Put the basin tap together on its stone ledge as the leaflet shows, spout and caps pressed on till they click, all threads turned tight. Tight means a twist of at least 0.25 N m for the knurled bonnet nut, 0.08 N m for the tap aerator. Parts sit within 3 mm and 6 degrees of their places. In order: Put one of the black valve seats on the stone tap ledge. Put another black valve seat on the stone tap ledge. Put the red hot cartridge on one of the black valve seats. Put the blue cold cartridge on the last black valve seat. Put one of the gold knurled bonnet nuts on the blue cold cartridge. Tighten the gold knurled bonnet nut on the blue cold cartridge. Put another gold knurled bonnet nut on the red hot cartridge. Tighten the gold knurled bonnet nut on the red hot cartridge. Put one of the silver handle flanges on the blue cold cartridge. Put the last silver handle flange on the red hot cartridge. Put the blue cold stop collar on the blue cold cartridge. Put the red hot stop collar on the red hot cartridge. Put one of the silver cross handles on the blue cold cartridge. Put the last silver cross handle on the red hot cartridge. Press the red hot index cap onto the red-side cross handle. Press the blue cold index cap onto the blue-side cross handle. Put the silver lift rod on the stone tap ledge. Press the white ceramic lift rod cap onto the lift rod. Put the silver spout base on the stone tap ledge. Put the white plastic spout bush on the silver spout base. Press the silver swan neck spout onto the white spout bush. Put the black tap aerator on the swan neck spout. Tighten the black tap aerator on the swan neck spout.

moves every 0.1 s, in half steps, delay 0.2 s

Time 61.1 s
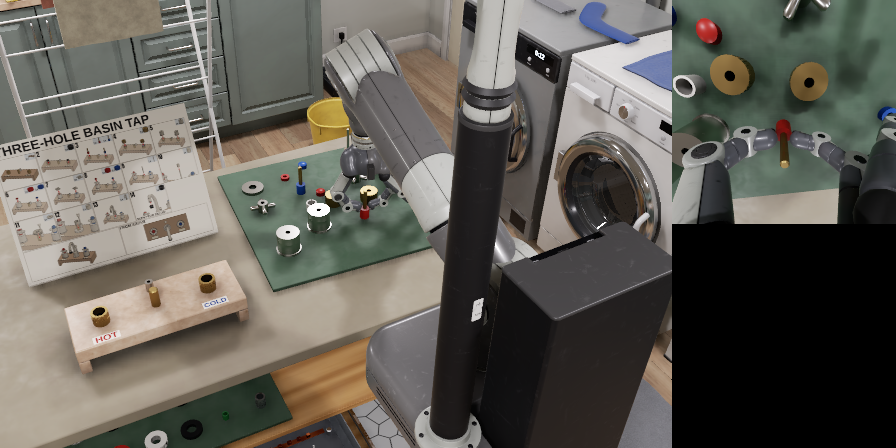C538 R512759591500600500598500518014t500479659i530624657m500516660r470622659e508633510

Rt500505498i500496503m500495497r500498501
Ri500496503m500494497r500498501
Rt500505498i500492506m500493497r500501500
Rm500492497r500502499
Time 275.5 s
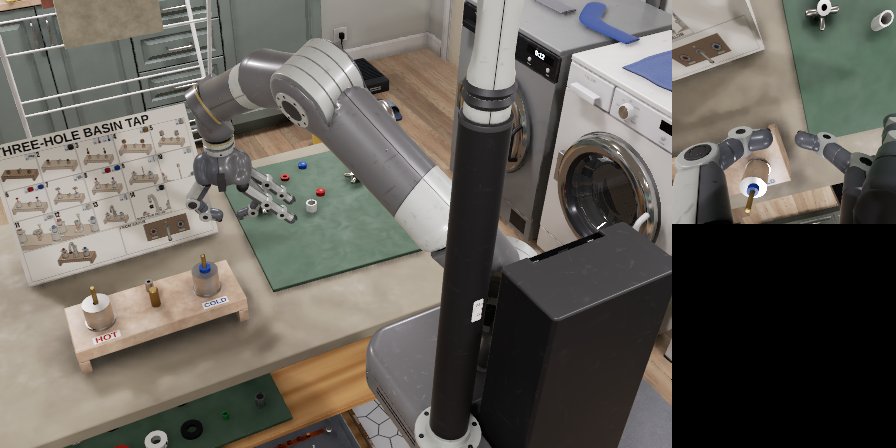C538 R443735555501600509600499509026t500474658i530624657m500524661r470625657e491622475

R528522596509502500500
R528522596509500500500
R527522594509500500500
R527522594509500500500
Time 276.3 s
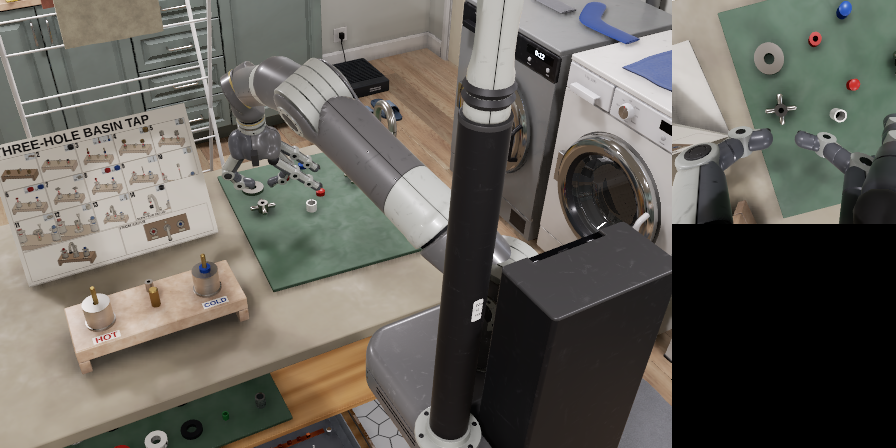C538 R455745598502598519600496508026t500474658i530624657m500524661r470625657e490642500

R526522597509500500500
R525522593509500500500
R524524589509500500500
R520524571507500501500
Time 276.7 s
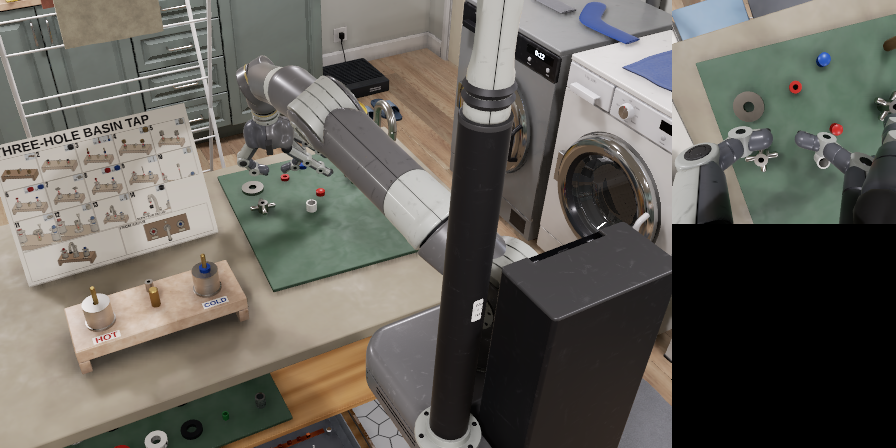C538 R461750619504597524600494508026t500474658i530624657m500524661r470625657e495657514

R512524548505500502500
R504516525
R499506507503500501500
R498500501
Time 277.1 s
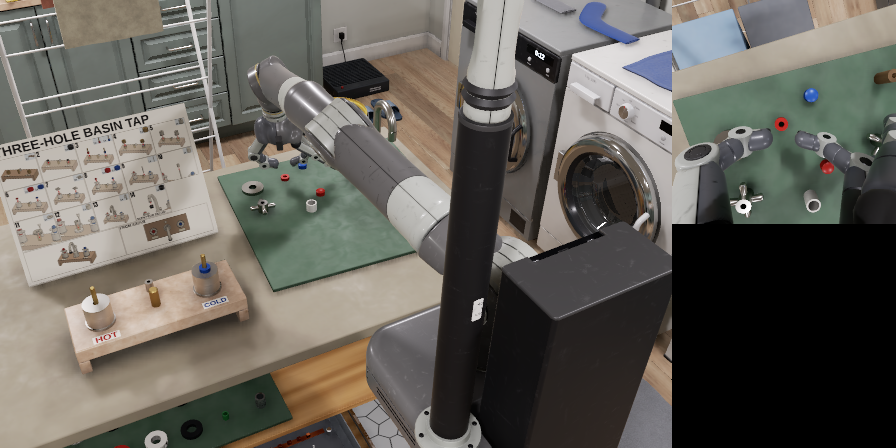C538 R464755631504596527600494508026t500474658i530624657m500524661r470625657e500670523

hold
hold
hold
hold
hold
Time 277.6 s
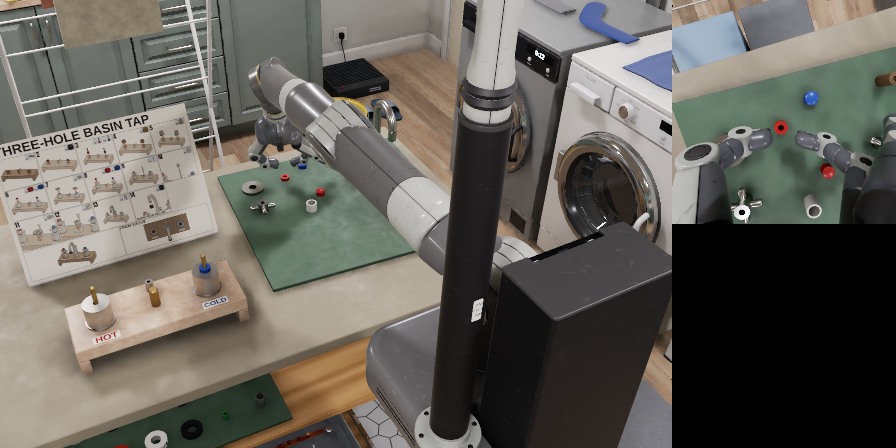C538 R464755631503596528600494508026t500474658i530624657m500524661r470625657e499670522

hold
R500508500
R500518500
R500530500
R501534497
R501530497
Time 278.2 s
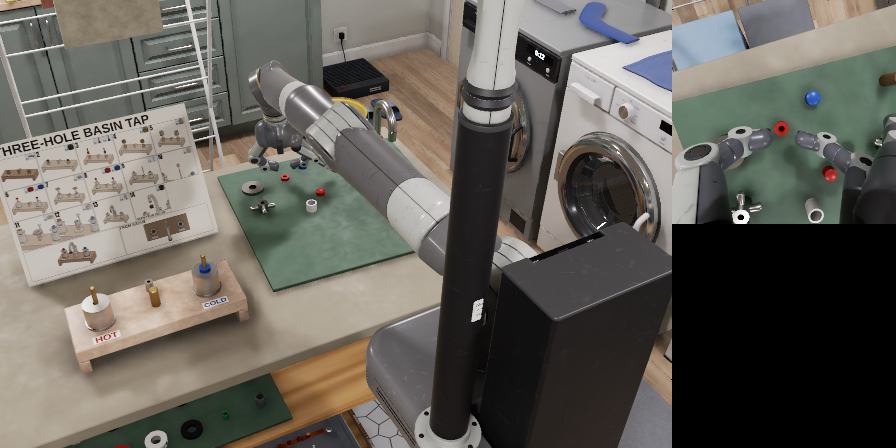C538 R464758631504596528600494508026t500474658i530624657m500524661r470625657e499672523

R500520500
R500510500
hold
hold
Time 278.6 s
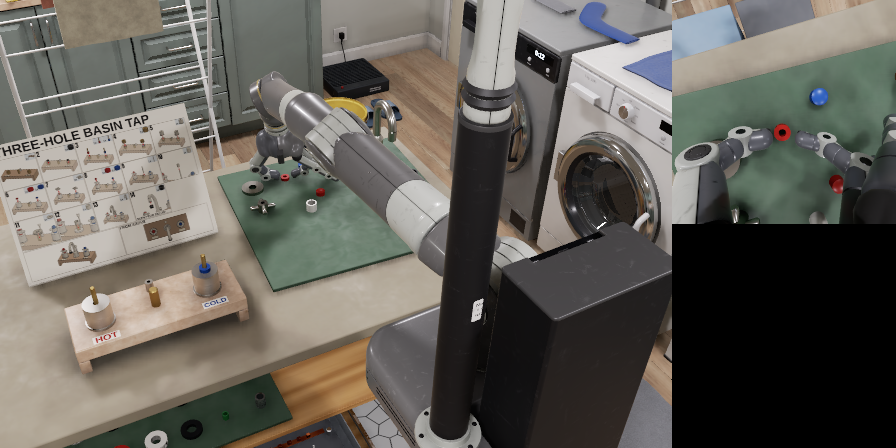C538 R464763631504596528600494508026t500474658i530624657m500524661r470625657e499674523

Rt500505500m500495500
Rt500506500m500494500
hold
R500500500t500504500m500494500
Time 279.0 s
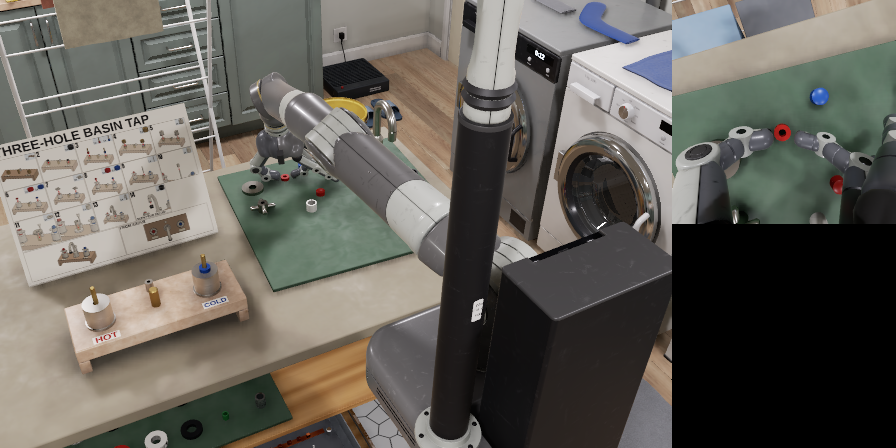C538 R464763631503596528600494508020t500477658i530624657m500520661r470625657e499674523

Rt500503500m500494500
Rt500503499m500494499
Rt500500499m500496498
Rt500504496i500495504m500490494r500497503
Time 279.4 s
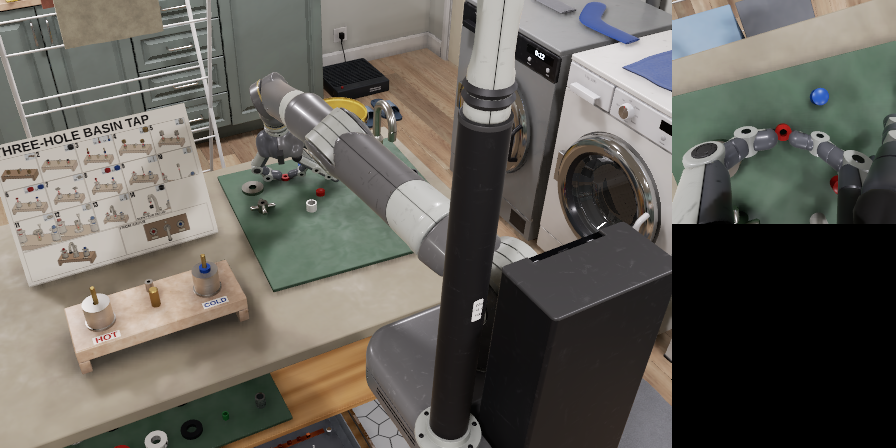C538 R464763631503596528600494508013t500480659i530624657m500516661r470625657e499674523

Rt500508494i500493506m500485490r500493506
Rt500510494i500492506m500483490r500492507
Rt500512494i500492506m500482490r500492506
Ri500492506r500492506
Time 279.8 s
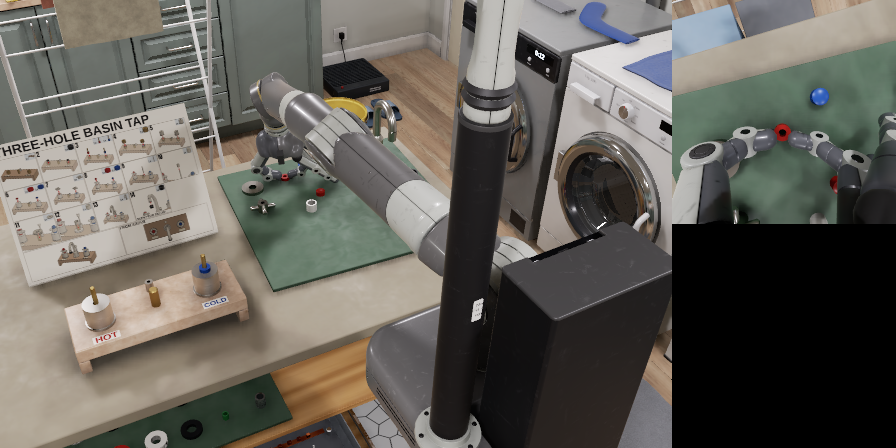C538 R464763631503596528600494508013t500479658i530619661m500515660r470620661e499674523

Ri500492505r500492506
Ri500492505r500492505
Ri500492505r500492505
R498500501i500492505r500494504
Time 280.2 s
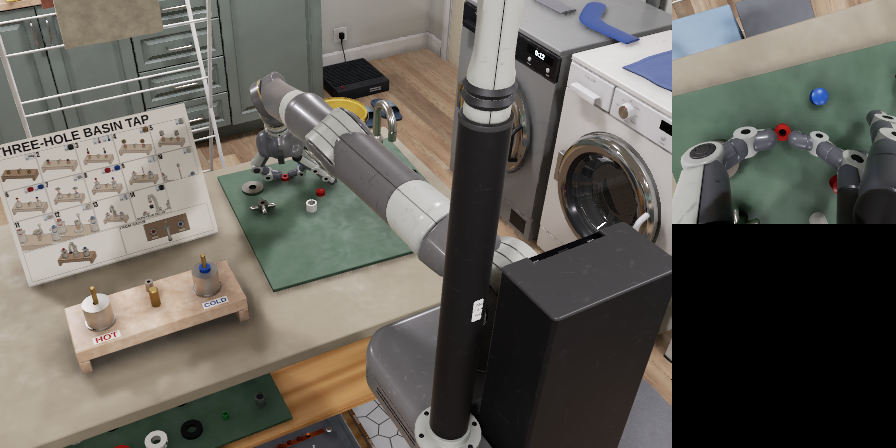C538 R464763631504596528600494508012t500480658i530608669m500515661r470613667e499674523

R498486501i500492504r500492505
R498468496i500491504r500492505
R490444481
R478430462i500496502r500496502
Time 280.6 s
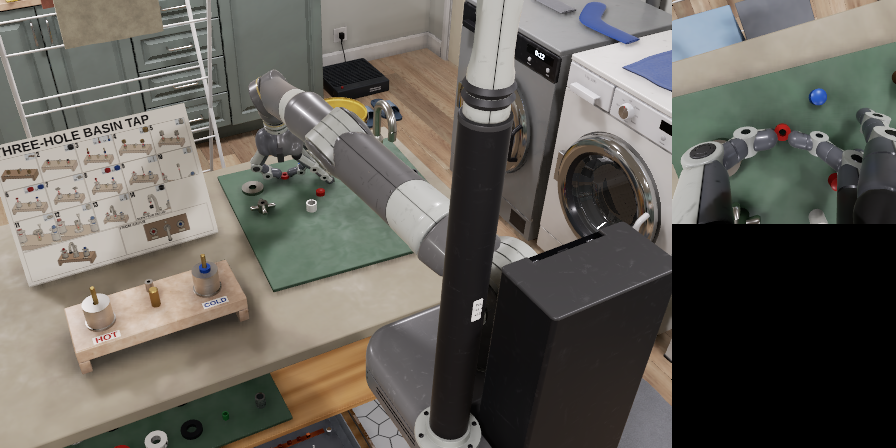C538 R464760630504596528600494508012t500480658i530599674m500515661r470605672e499672522

R465436437
R454454418r500497502
R450466409r500497502
R450468409
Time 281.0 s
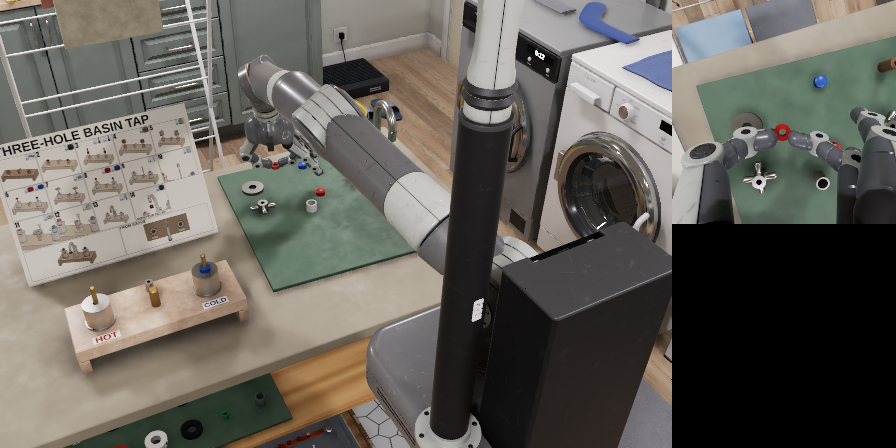C538 R456747618503596528600495508012t500480658i530595676m500515661r470601674e492654511

R450470409r500500499
R448470410
R448472410r500500499
R450472409r500496502
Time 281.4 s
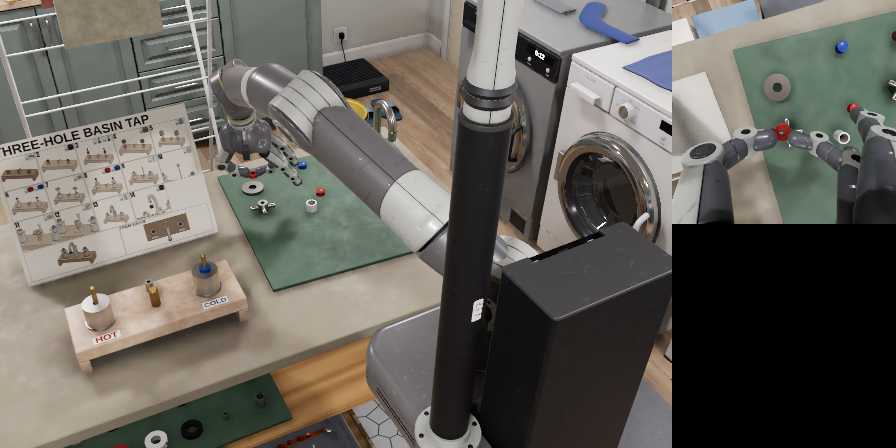C538 R445740597503596528600495508012t500480659i530595676m500515661r470599674e486642495

R449472407
R447470408
R448472410
R448472410
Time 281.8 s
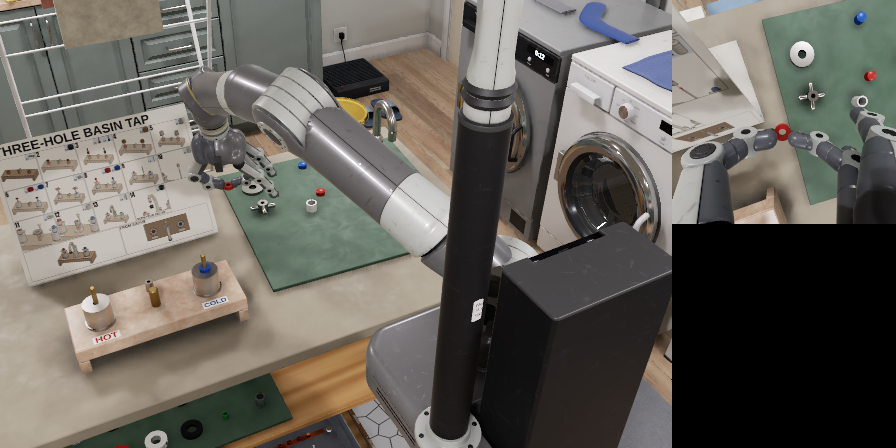C538 R434734577503596528600495508012t500480659i530595676m500515661r470596676e482634479

R450472409
R448470410
R450472409
R448472410
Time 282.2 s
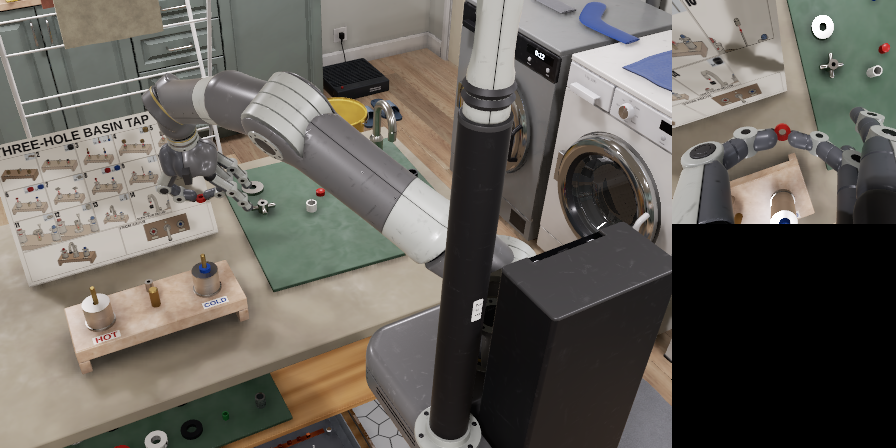C538 R423727556503596528600495508012t500480659i530595676m500515661r470595676e481629466

R448472410
R450474409
R450474409
R448476410
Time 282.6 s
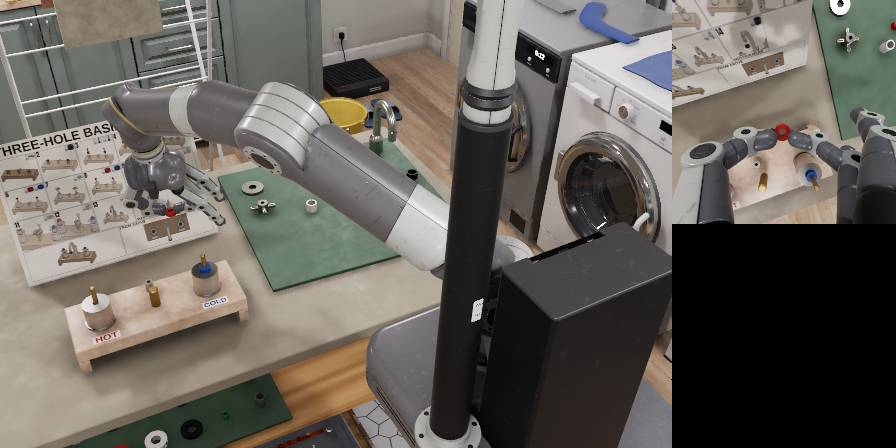C538 R413722538503596528600495508012t500480659i530595676m500515661r470595676e480628456

R447488408
R446500406
R446506406
R449508407
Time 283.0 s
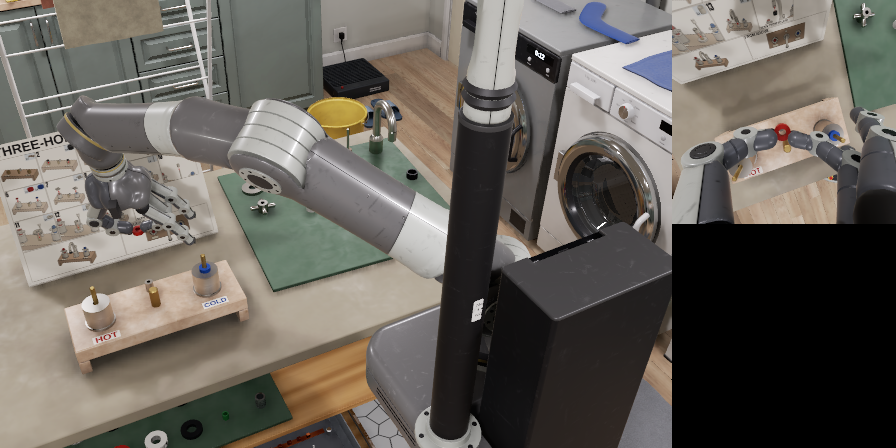C538 R400718515503596528600494507012t500480659i530595676m500515661r470595676e478629444

R450510411
R454512418
R466516441
R480518466
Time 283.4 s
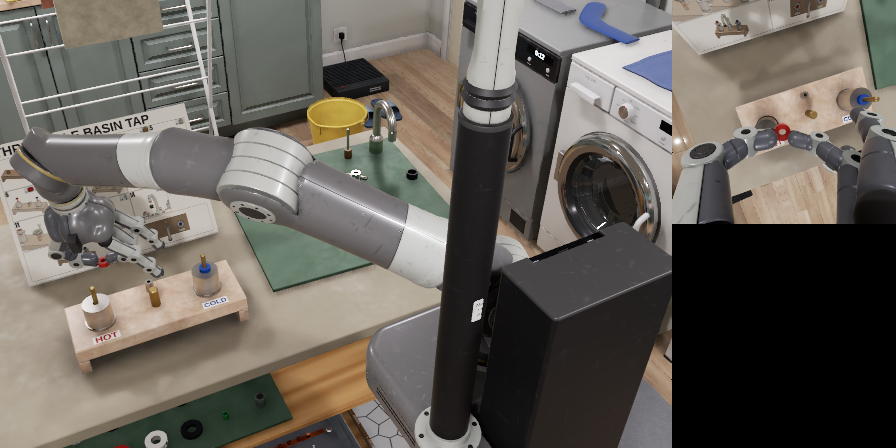C538 R389720495504596528600494507012t500480659i530595676m500515661r470595676e475635436

R493512486
hold
hold
hold
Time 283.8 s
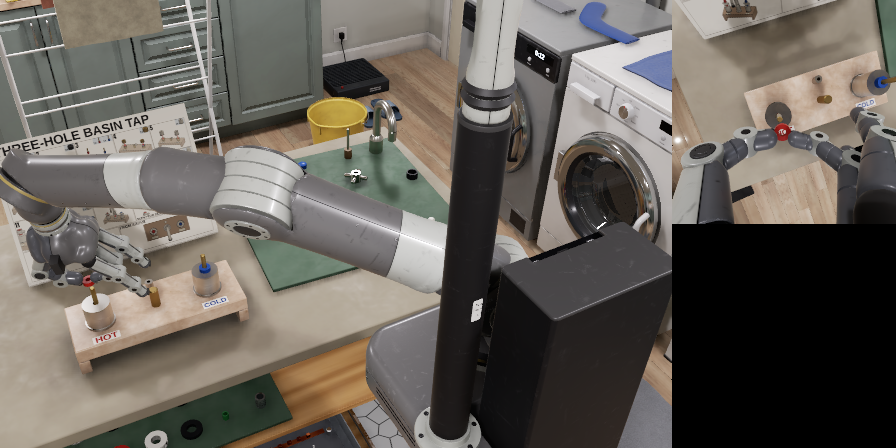C538 R386723491504596528600494507012t500480659i530595676m500515661r470595676e473638435

hold
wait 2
R498508508
R495516516
R496522518
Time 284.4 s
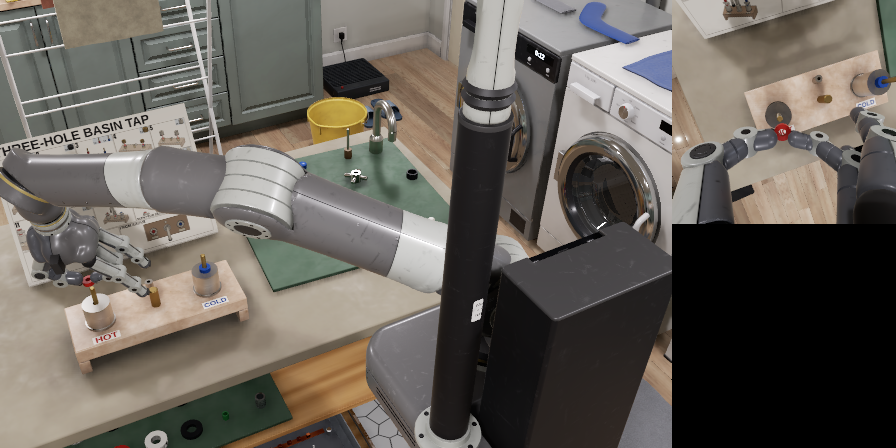C538 R386724491503596528600494508012t500480659i530595676m500515661r470595676e473638435

R498524513
R500524504
R500524500
R500534500
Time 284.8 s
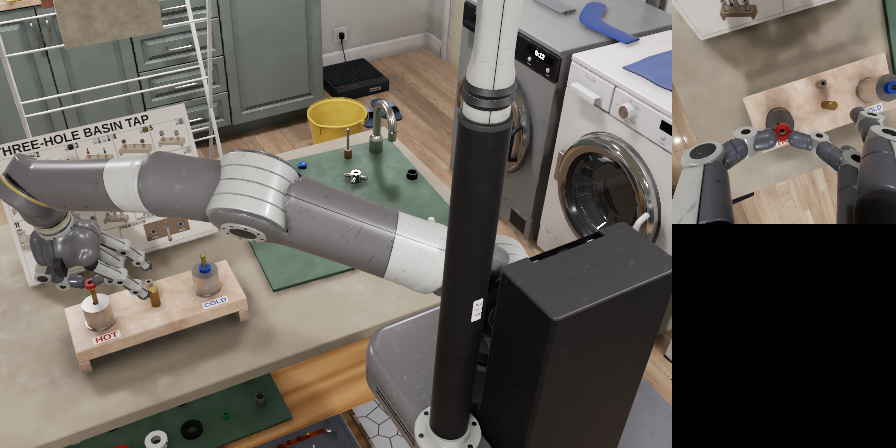C538 R385729494504596528600494508012t500480659i530595676m500515661r470595676e471641437

R500544500
R501538502
R500524500
R502510499
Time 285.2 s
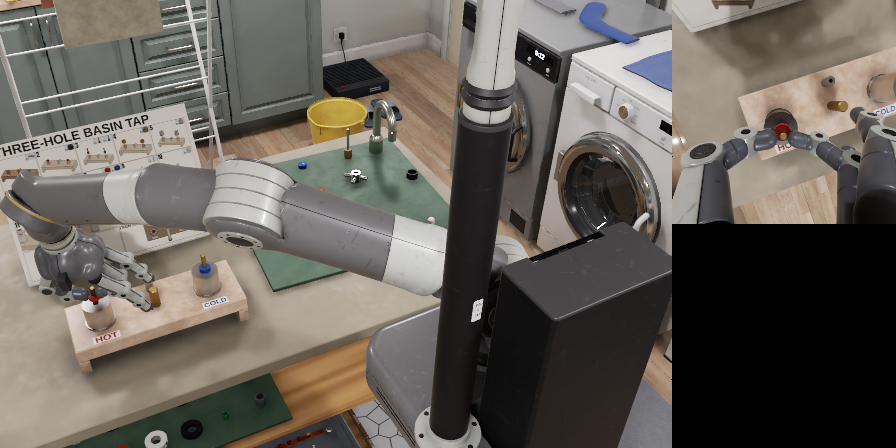C538 R385737494504596528600494508012t500480659i530595676m500515661r470595676e470644436

hold
hold
Rt500506497m500491496
Rt500500499m500499500
Rt500498500m500501500
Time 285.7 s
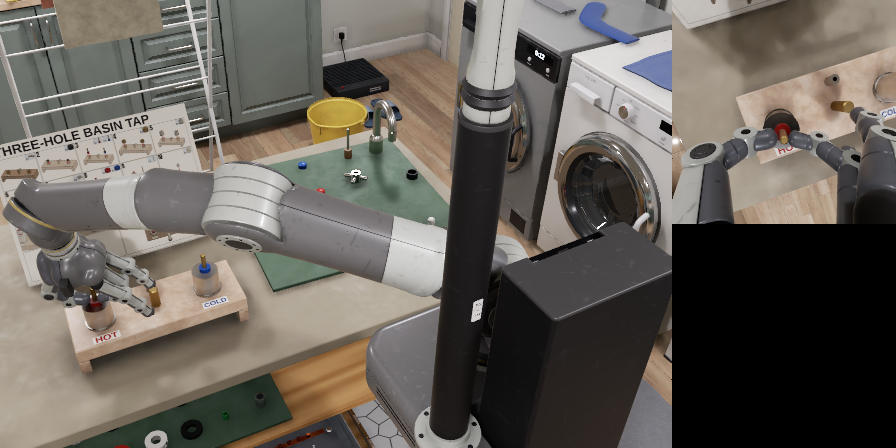C538 R385738494503596528600494508012t500480659i530595676m500515661r470595676e470644436

Rt500497500m500503500
Rt500495500m500505500
Rt500498500i500513493m500505500r500513493
Ri500520489r500517491
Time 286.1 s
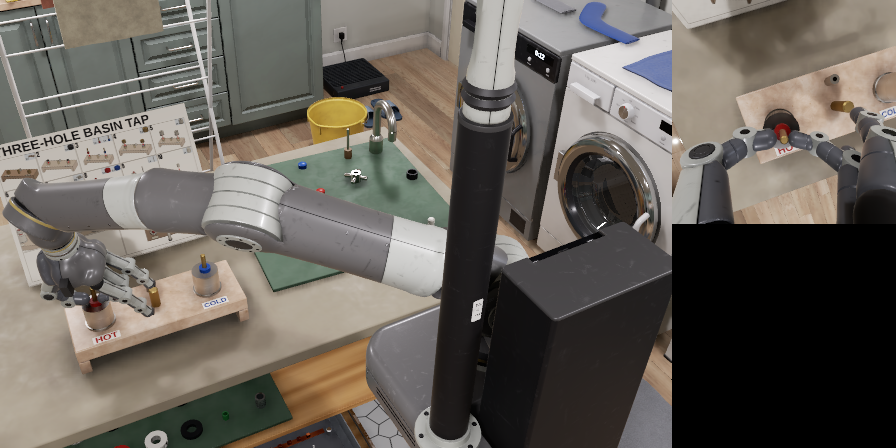C538 R385738494503596528600494508016t500478658i530595676m500517661r470595676e470644436

Rm500502499r500518489
Ri500514491r500514490
Rt500501500i500512491r500509493
Rr500509492
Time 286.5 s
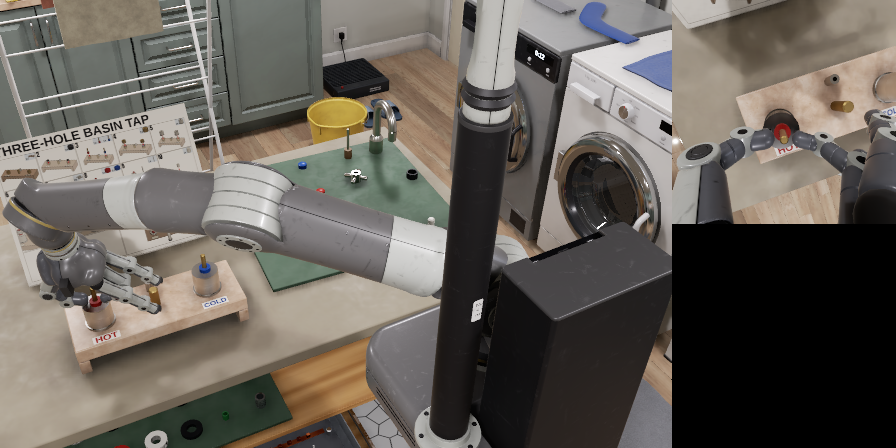C538 R385738494503596528600494508021t500476658i530613666m500521660r470613667e470644436

Ri500506495r500506494
hold
R501492502r500503498
R501476502
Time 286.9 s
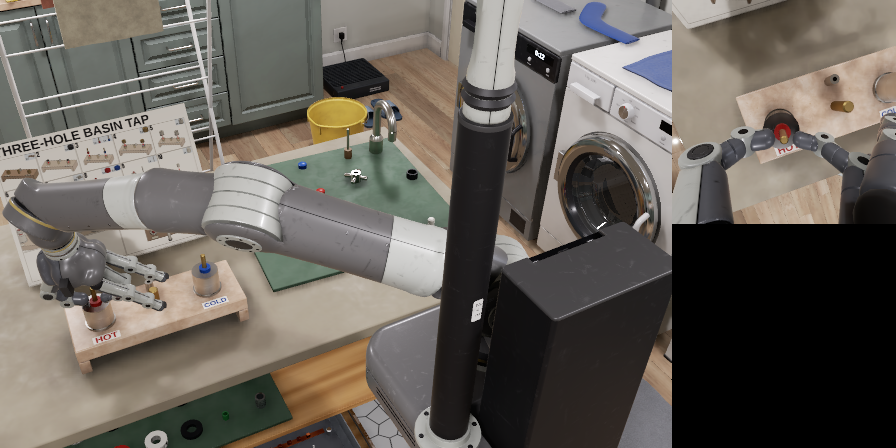C538 R385738494503596528600494508021t500477658i530624658m500521660r470622658e470644436

R507456510500498500500t500496500m500504500
R516438521497494499500
R530442543496490497500m500503500
R544466570494484497500
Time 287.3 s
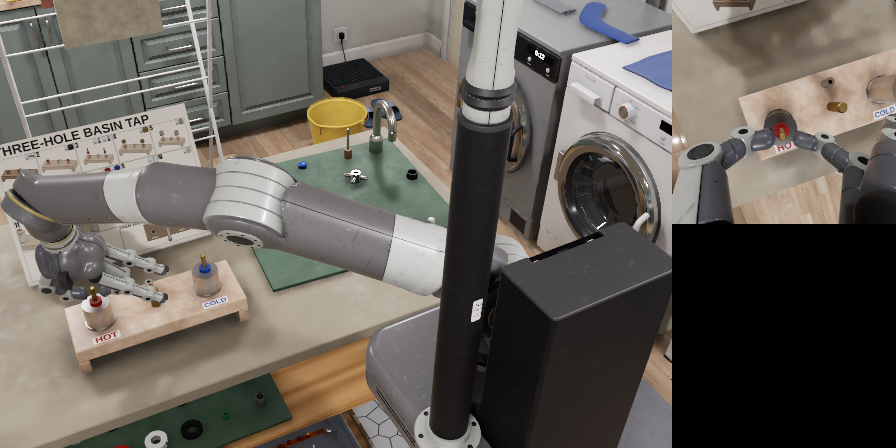C538 R386732495503596528599494509024t500476658i530625657m500523660r470625657e472639438

R554490585493480495500
R558502589493480495500
R560510588491478496500
R558516589491478496500
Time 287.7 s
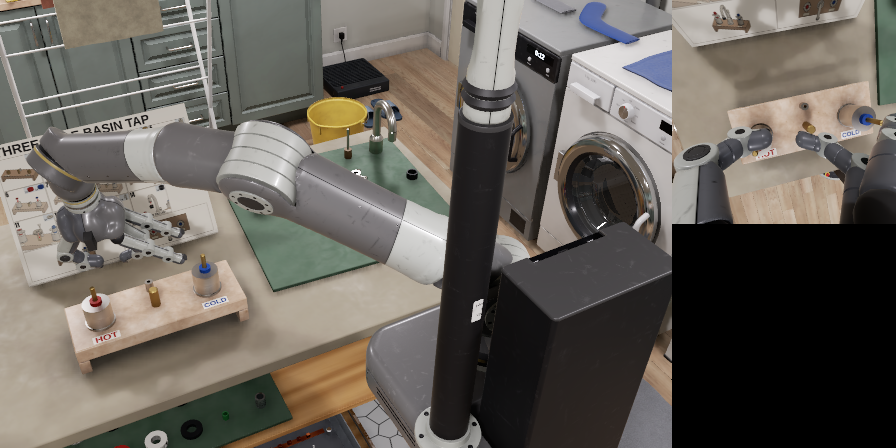C538 R396725511503597524597492522028t500473658i530625657m500525660r470625657e477631447

R559522591494478497500
R558524589494478497500
R558522589492480498500
R558524589492480498500
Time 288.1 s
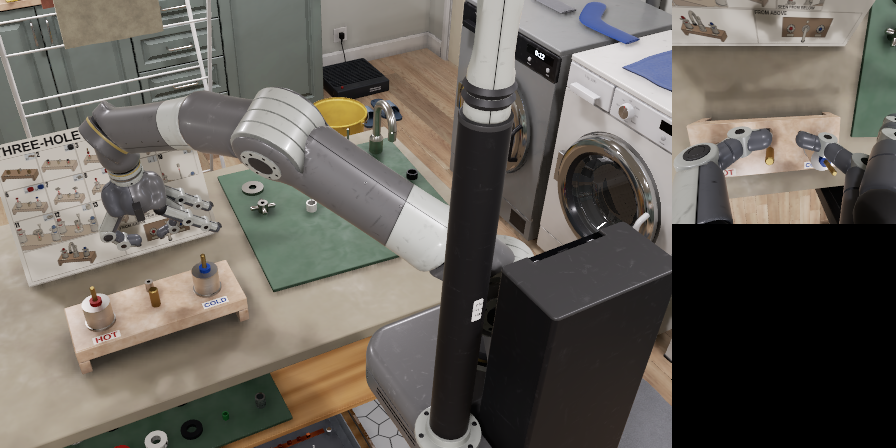C538 R409730531502598518591491539028t500473658i530625657m500525660r470625657e480629461

R558524589492478498500
R558524589493478499500
R560524588493478499500
R560524588493478499500
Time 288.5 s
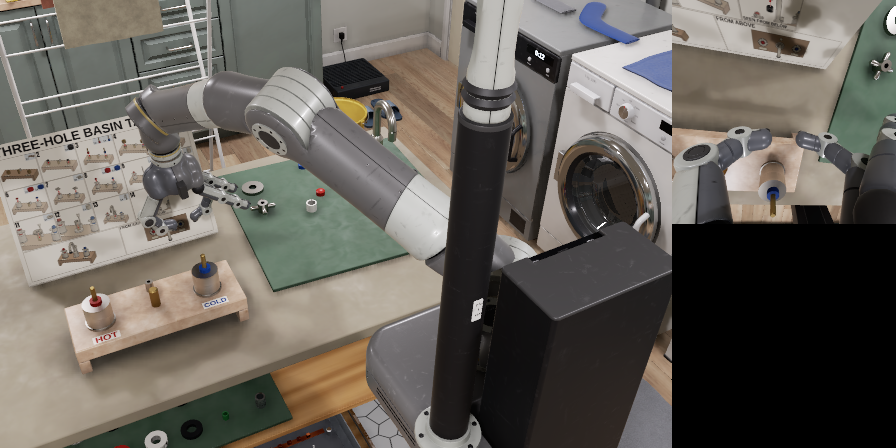C538 R421735550502599513583491555028t500473658i530625657m500525660r470625657e484631477

R558524589493478499500
R558524589493478499500
R558524589494478501500
R558524589494480501500
